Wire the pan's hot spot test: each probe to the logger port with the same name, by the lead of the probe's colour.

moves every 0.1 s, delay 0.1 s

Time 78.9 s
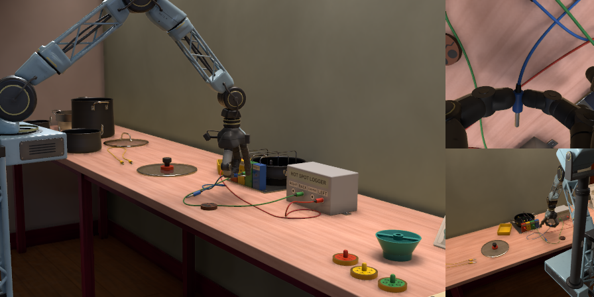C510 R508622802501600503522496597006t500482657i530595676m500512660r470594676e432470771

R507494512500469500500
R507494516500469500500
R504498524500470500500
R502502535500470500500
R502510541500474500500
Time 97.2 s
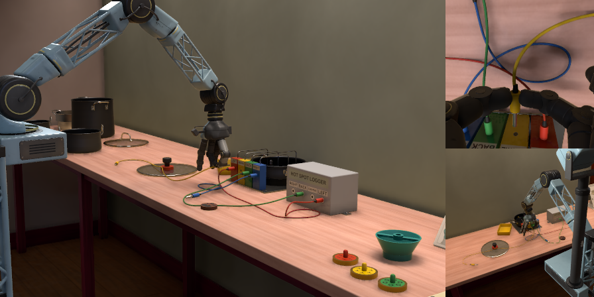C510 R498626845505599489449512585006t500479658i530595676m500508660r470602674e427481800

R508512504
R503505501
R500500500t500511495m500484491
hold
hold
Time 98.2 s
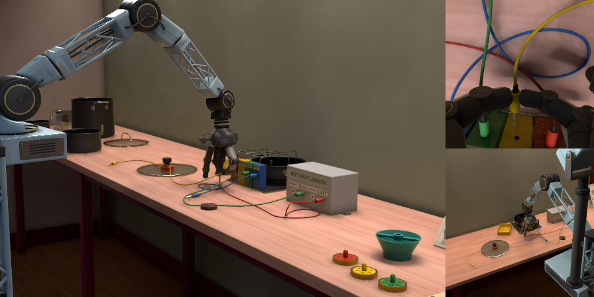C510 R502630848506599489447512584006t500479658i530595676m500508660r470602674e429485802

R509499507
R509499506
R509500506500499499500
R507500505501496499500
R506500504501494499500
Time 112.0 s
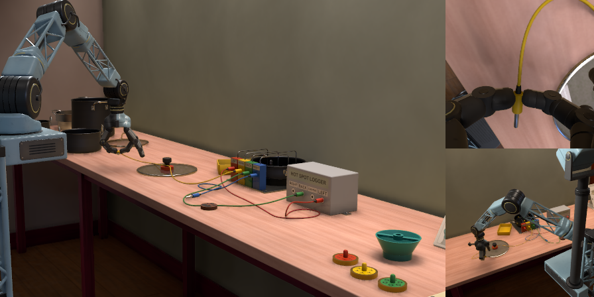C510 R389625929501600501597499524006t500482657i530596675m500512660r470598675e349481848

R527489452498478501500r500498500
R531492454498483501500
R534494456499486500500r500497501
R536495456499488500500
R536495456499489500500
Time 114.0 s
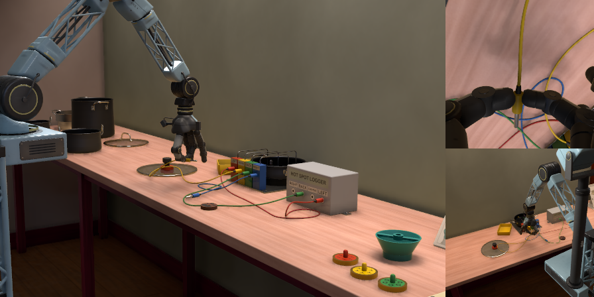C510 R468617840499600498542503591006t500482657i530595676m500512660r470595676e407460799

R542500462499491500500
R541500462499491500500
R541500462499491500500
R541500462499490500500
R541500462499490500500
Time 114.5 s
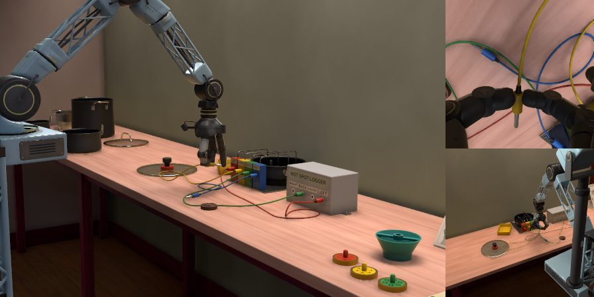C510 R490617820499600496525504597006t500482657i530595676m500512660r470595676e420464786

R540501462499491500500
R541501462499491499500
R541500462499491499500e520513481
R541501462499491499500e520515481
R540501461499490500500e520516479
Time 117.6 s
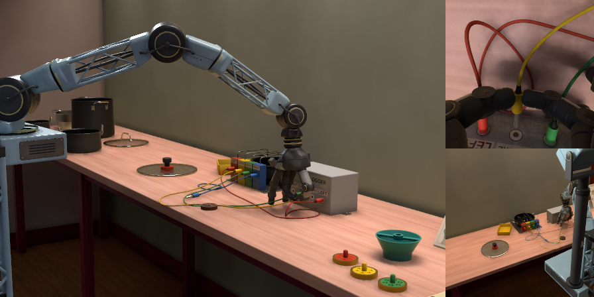C510 R560634760506599490446512583006t500482657i530595676m500512660r470595676e457508750

R508499506500499499500t500509496m500484491
R509499506500498499500
R507499505500497499500
R506499504501497499500
R505500503502496498500
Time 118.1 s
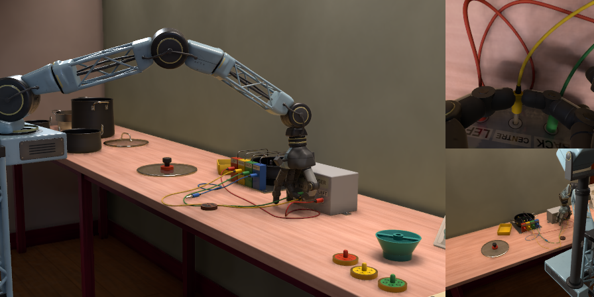C510 R563634762507599490443512581006t500482657i530595676m500511660r470595676e458511751

R504501503502495496500
hold
R501500503501499498500
hold
hold
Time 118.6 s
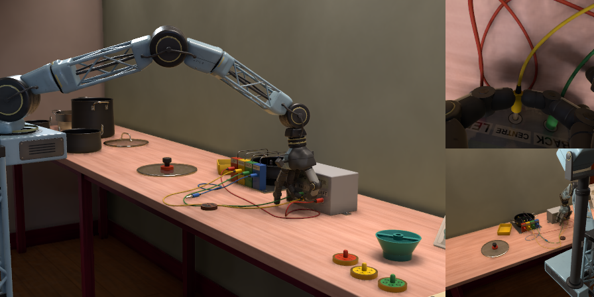C510 R565634763512599494440512579006t500482657i530595676m500511660r470595676e457509749

R501500503500500500500
Rt500507497i500508497m500490494r500508496
Rt500501499i500516491m500500498r500517491
Rt500497500i500522487m500507500r500522487
Rt500497500m500508500r500522485
Rt500497501i500513490m500508501
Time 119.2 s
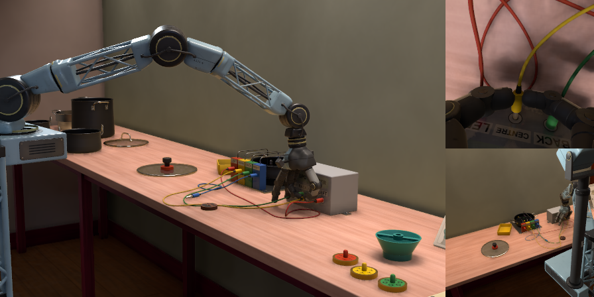C510 R565634763512599494439512579009t500480657i530613666m500513659r470614666e457509749

Ri500509493m500509501r500508493
Rm500509502
Rm500510502
Rt500500499m500510503
R499501503m500511503
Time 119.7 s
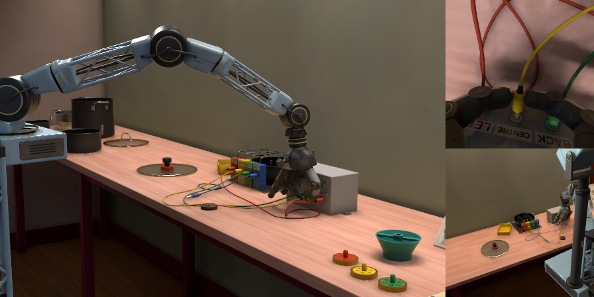C510 R565634762512599494439512578014t500478658i530625657m500515658r470625657e457509748

R494501500500500499500m500511504
R489502496501499498500m500511504
R489504495502499497500t500500501m500510504
R492505495502499497500
R495504498m500504502
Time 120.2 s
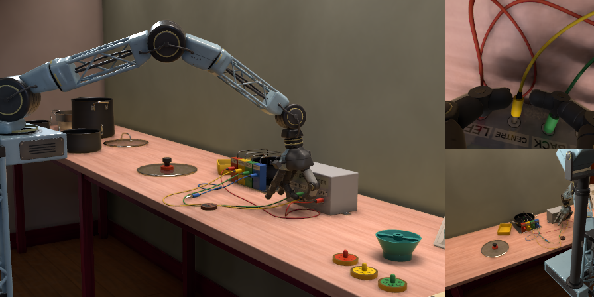C510 R562634761515599497438512578022t500478658i530624657m500524661r470625657e455504745

R498502499500499500500m500501501
R499501500m500499500
Rm500498500
Rm500497499
Rm500497499
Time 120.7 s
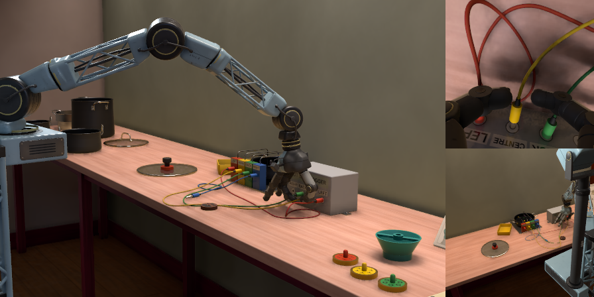C510 R561635761515599497438512577022t500479658i530624657m500524662r470625657e455503744

Rm500497499
Rt500500499m500497499
Rm500497499
Rt500501499
Rt500504500m500495499
Rm500494500
hold
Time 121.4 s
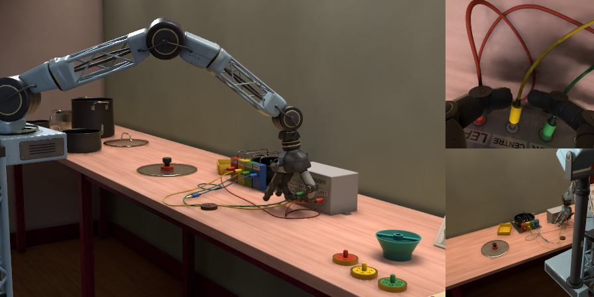C510 R561635761515599497438512577014t500480658i530624657m500518660r470625657e455503744

Rt500503500m500495500
Rt500503500m500495499
Rt500503500m500495500
Rt500504500m500495500
Rt500500499m500499500
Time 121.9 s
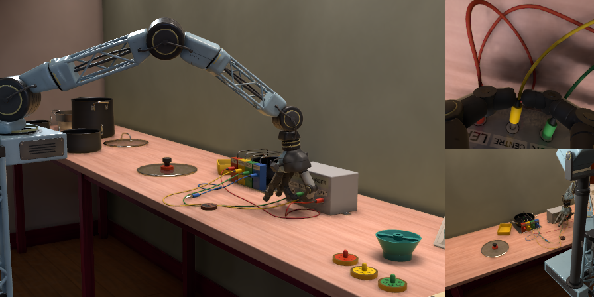C510 R561635761515599497438512577003t500484658i530624657m500511660r470625657e455503745

Rt500506497i500499501m500491495r500497503
Rt500512493i500495504m500482488r500493506
Rt500516490i500491507m500476483r500493506
Ri500492506r500492506
R504499502i500492506r500492506
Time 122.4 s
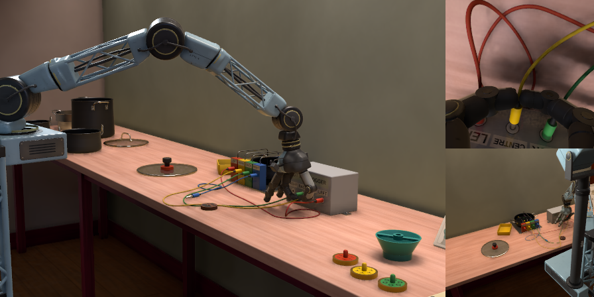C510 R561635760515599497438512577000t500487657i530618663m500509659r470619662e455503745

R507499505i500492505r500492506
R510499507i500492505r500492505
R511499507i500492505r500492505
R511499508i500492505r500492505
R512499509i500492505r500492505
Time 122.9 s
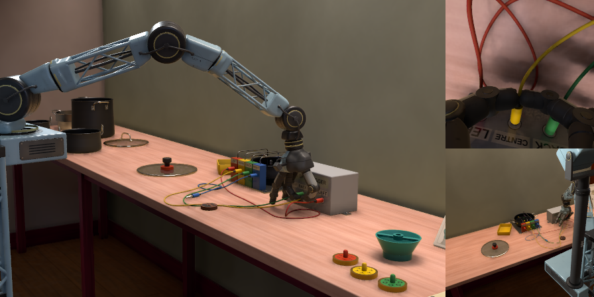C510 R564635762515599497438512577000t500487657i530606671m500509659r470606670e457507746

R513499509t500514492i500492504r500493504
R514499510
R514499510
R513499511i500497501r500498500
R513499511
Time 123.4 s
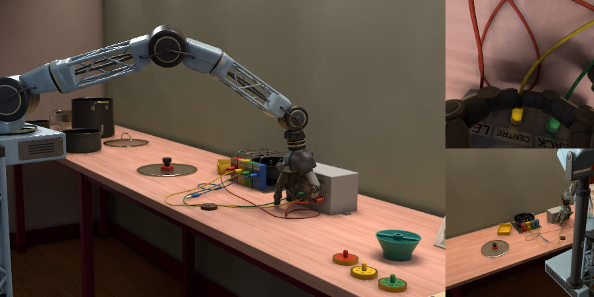C510 R565635762515599498437511577000t500488656i530597675m500510659r470599675e457509746

Rr500498501
Rr500498501
R510499509t500508494i500506497m500482489r500504498
R506499507t500497500i500520489m500497497r500517490
R503499505t500489502i500522487m500509500r500522486
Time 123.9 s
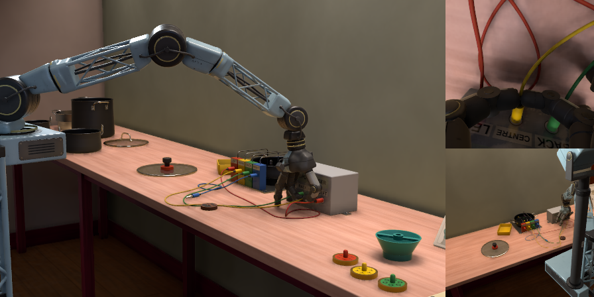C510 R565635763516599498437511577000t500488657i530598675m500510659r470598675e457508745

R500498502t500488502i500520487m500512501r500519487
R494492499t500488503i500514489m500514502r500513490
R487485495t500489503m500515503r500508494
R481473493499505501500t500496500i500503497m500512502r500505496
R476463493500509501500t500501499i500503497m500504501
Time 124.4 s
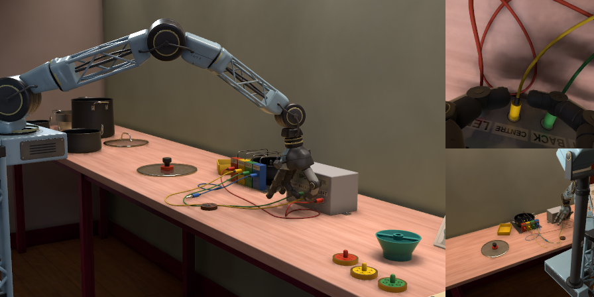C510 R562631762516599497438512577026t500474659i530622659m500524660r470624658e453499745

R466467498500517501500m500498500
R456478501500526502500m500495500
R452487506501530502500
R453490507501531502500
R455493508501531503500
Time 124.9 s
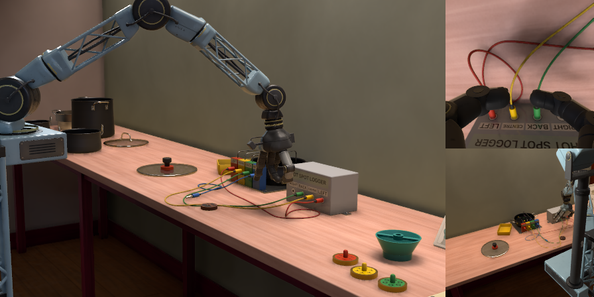C510 R541618761513599493474510596023t500476658i530622660m500522660r470625657e441477753

R458495512502531503500
R463497514502531502500
R466498515502531502500
R468499516502531502500e486490526
R469501516502530501500e486491526
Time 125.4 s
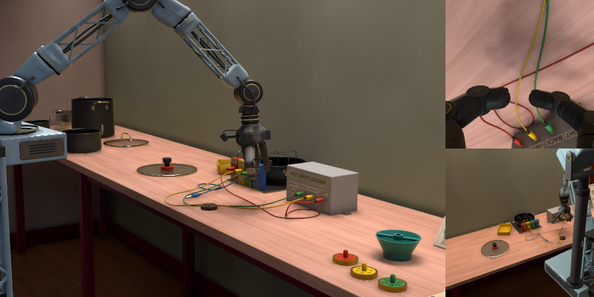C510 R520616767505599491530507595022t500476658i530622660m500522660r470625657e431468765

R470500517501530501500e486490523
R469500516502531501500e486490520
R469500516502531501500e485490519
R469500516502530500500
R469500516502530500500
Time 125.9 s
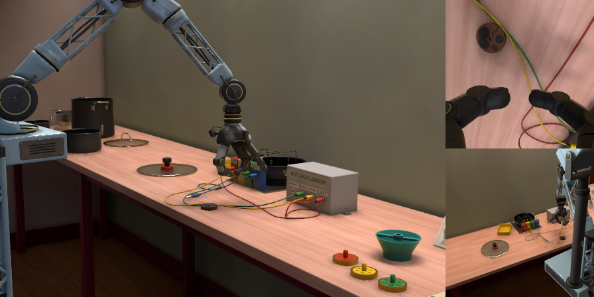C510 R504616776500600493577504563022t500476658i530622660m500521660r470625657e423462776

R469500516502531500500
R469499515502531500500
R469500516501530499500
R469500516501530499500
R469502517501530499500
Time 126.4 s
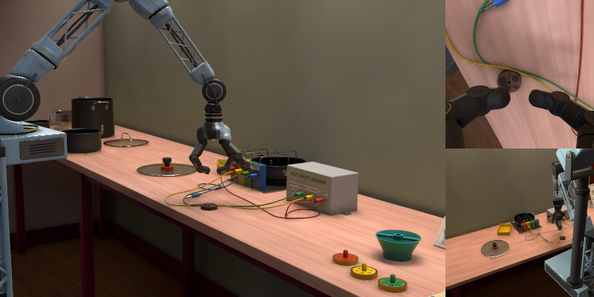C510 R487616784499600497599501512022t500476658i530622660m500521660r470625657e413457785

R473505518501531499500
R476508520501531499500
R480513524501530499500
R483517525500530498500
R486519525500528498500
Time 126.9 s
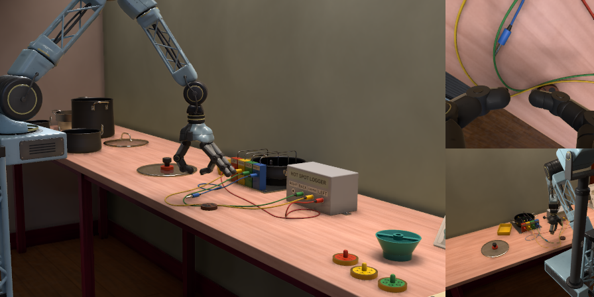C510 R474620795501600498590499456022t500476658i530622660m500521660r470625657e405458798

R488519524500526499500
R492515519500521499500
R494511514500515499500
R496505508500508499500
hold
